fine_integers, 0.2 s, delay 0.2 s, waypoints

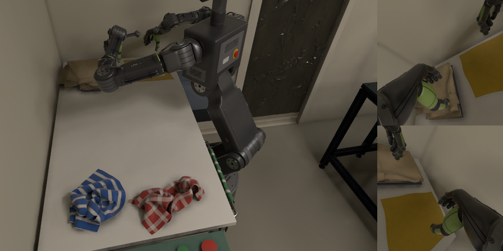R 466 -53 971, 13 2 -99, 99 3 13, 59, tips 15 11 125, 21 83 125, 4 86 125, -12 85 122, -27 84 111. L 516 171 976, 11 -3 -99, -90 42 -11, 58, tips 15 -10 124, 21 -83 125, 4 -83 125, -12 -84 122, -28 -86 109. Base. Camera -606 1095 1759, 42 -62 -66, -80 -60 6
46644,-5276,97083,21211,21980,1610,5868,1506,1089,12474,2101,8336,12542,395,8579,12520,-1250,8487,12176,-2694,8355,11072,51577,17062,97568,-16540,25794,-1319,5768,1471,-1038,12422,2063,-8284,12486,399,-8328,12536,-1248,-8350,12160,-2757,-8582,10933,0,0,0

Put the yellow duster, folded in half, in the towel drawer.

45526,-8829,93402,22202,21206,1152,5278,1506,1346,12424,2100,8089,12542,395,8274,12521,-1252,8408,12175,-2796,8565,10882,52866,10575,93935,-13969,27629,-1086,5553,1579,-1119,12423,2060,-8321,12486,406,-8281,12501,-1251,-8330,12158,-2760,-8537,10932,-6,-3,0
